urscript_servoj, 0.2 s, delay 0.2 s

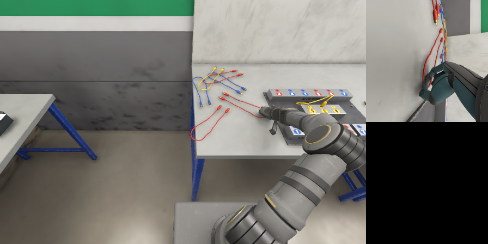R joints 53 54 28 83 48 10 -136, 600 -279 3, 33 -48 -81, 82 57 0, 0, tips 15 32 91, 17 43 92, 5 37 61. Torso joints 523. Base. Head 0 50. Camera 16 158 651, 64 0 -77, 0 -100 0
servoj([0.9217, 0.9355, 0.4939, 1.4464, 0.8452, 0.1683, -2.3795])
rq_move(255)
set_thumb([0.015, 0.032, 0.091])
set_index([0.017, 0.043, 0.092])
set_middle([0.005, 0.037, 0.061])
set_torso([0.523])
set_base([0.000, 0.000, 0.0000])
set_head([0.0008, 0.8731])

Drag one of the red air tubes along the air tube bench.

servoj([0.8437, 0.7862, 0.3877, 1.4820, 0.8323, 0.2501, -2.2422])
set_thumb([0.016, 0.043, 0.085])
set_index([0.018, 0.034, 0.086])
set_middle([0.005, 0.037, 0.057])
